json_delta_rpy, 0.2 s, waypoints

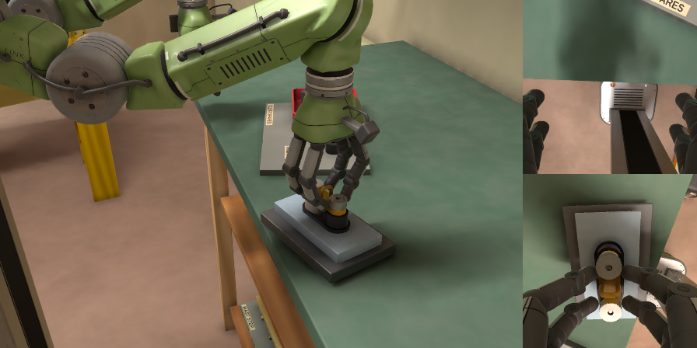R 436 -325 82, 0 0 -100, -97 -25 0, 22, tips 18 -19 147, 18 19 147, -18 20 147, -18 -20 147. L 356 154 96, 0 0 -100, 0 -100 0, 126, tips 18 74 147, 18 -74 147, -18 -74 147, -18 74 147. Base. Camera 168 -927 491, 24 83 -50, 95 -30 -3

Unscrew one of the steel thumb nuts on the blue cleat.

{"right": {"position": {"x": 0.6, "y": -0.1, "z": -0.5}, "grip": 0.12, "thumb": {"thumb_x": 0.0, "thumb_y": 5.3, "thumb_z": -1.0}, "index": {"index_x": 0.0, "index_y": -6.9, "index_z": -1.5}, "middle": {"middle_x": 0.0, "middle_y": -7.4, "middle_z": -1.5}, "ring": {"ring_x": 0.0, "ring_y": 7.4, "ring_z": -1.5}}, "left": {"position": {"x": 0.5, "y": 0.1, "z": -0.2}}, "base": {"forward": 0.2, "left": 0.1, "turn_left": 0.0}}
